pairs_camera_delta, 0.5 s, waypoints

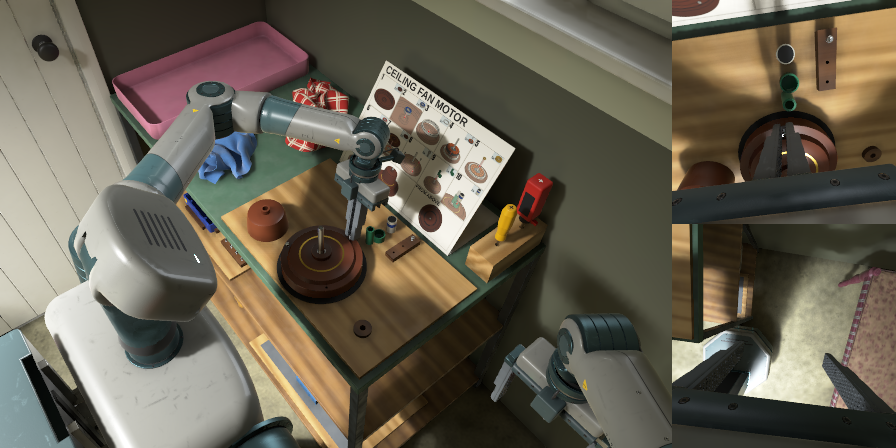R 297 304 829, 0 64 77, 62 60 -51, 128. L 40 19 1302, -11 75 65, 62 57 -54, 8. Base. Camera 1075, 0 -64 -76

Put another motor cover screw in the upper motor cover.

R: position x=+0 y=+0 z=+0 rotation rx=+0.0 ry=+0.0 rz=+0.0 | L: position x=+0 y=+2 z=+3 rotation rx=-0.5 ry=+0.0 rz=+0.0 grip=+15 | base forward=+0 left=+0 turn_left=+0.0
